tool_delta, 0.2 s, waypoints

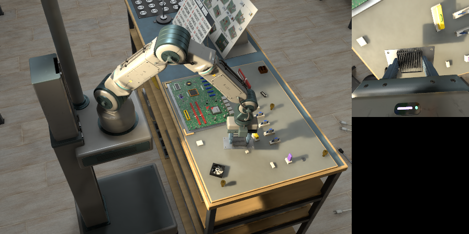R 242 1164 898, 0 100 0, 100 0 0, 55. Base. Camera 1257, 0 75 66, 100 1 0

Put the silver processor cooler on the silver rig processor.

R561481490501500542490 B500500500
